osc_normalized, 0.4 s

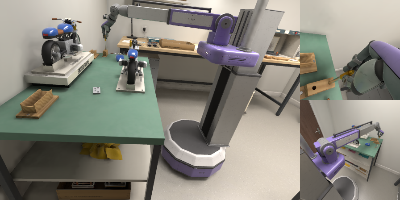R 856 -265 1004, 0 0 -100, 71 -71 0, 4, tips 15 39 121, 23 58 122, 6 58 122, -8 28 65, -17 31 57. Base. Camera 596 1099 1201, -10 -87 -48, -99 6 11

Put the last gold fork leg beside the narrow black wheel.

[-0.064, 0.111, 0.254, -0.042, 0.005, -0.029, 1.00, 0.000, 0.000, 0.000, 0.000, 0.000, 0.000, 0.000, 0.000, 0.000, 0.000, 0.000, 0.000, 0.000, 0.000, 0.000, 0.000, 0.000, 0.000]
